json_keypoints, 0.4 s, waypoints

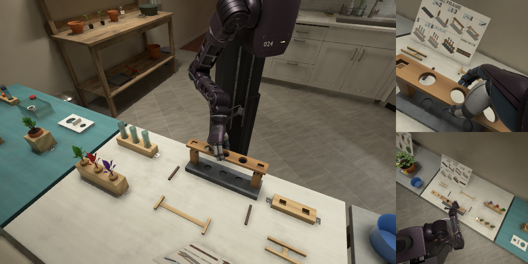R 304 -262 152, 26 24 -93, 69 -72 1, 44, tips 13 11 104, 20 67 105, 6 67 105, -8 36 47, -18 35 43. Base. Camera 774 -529 724, -71 24 -66, 33 95 0
{"arm": {"points": [272.4, -290.4, 264.1, 282.3, -239.0, 151.5, 326.1, -284.9, 152.3], "thumb": [12.9, 10.9, 104.4], "index": [19.6, 67.0, 105.2], "middle": [5.7, 67.0, 105.3], "ring": [-8.1, 35.9, 46.7], "little": [-18.4, 35.0, 42.7]}, "base": [0.0, 0.0, 0.000]}

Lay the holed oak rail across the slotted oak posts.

{"arm": {"points": [272.2, -290.7, 254.4, 287.3, -244.7, 141.9, 320.8, -279.8, 142.5], "thumb": [13.4, 23.0, 103.1], "index": [19.9, 60.7, 104.4], "middle": [5.1, 61.2, 103.7], "ring": [-8.2, 35.2, 47.4], "little": [-18.2, 35.0, 42.7]}, "base": [-0.1, 0.0, 0.000]}
